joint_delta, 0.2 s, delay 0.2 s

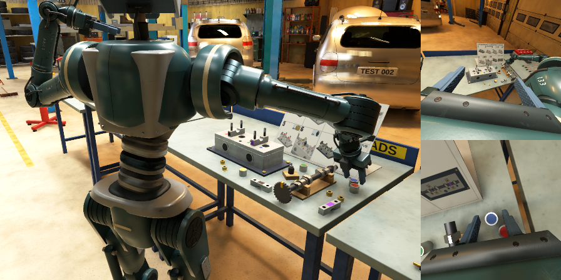R joints 34 77 -59 86 -121 46 49, 459 -551 37, 38 -21 -90, -48 -88 -1, 49. L joints 16 66 61 133 -48 88 7, 239 270 531, 55 -77 -31, -81 -58 0, 110. Torso joints 491. Base. Camera -661 -530 554, 84 41 -35, 43 -90 -1

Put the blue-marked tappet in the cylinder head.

R496496498496496495503500 L500501500499500500500500
